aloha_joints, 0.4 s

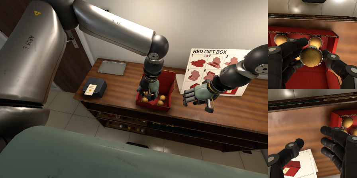R joints 111 61 -107 131 -75 6 72, 426 -237 134, 9 13 -99, 1 99 14, 31, tips 0 -25 145, 23 24 147, 0 24 147, -23 24 147. L joints 110 10 -110 109 -68 14 96, 436 -6 112, -2 0 -100, 4 100 0, 33, tips 0 24 144, 23 -17 145, 0 -26 147, -23 -18 146. Torso joints 742. Base. Head 11 55. Camera 125 12 607, 56 11 -82, 19 -98 0
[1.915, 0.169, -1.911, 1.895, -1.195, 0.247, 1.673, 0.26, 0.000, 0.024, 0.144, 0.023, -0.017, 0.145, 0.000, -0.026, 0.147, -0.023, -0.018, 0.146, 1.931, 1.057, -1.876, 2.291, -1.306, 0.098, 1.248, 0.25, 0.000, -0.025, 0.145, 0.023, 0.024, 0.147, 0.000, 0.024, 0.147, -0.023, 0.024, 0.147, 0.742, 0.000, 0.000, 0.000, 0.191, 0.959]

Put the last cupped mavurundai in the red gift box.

[1.812, 0.041, -1.960, 1.719, -1.153, 0.194, 1.631, 0.14, 0.000, 0.019, 0.142, 0.023, -0.017, 0.145, 0.000, -0.018, 0.145, -0.023, -0.016, 0.145, 1.931, 1.055, -1.875, 2.293, -1.307, 0.099, 1.252, 0.25, 0.000, -0.025, 0.145, 0.023, 0.024, 0.146, 0.000, 0.024, 0.147, -0.023, 0.024, 0.147, 0.742, 0.000, 0.000, -0.001, 0.189, 0.957]
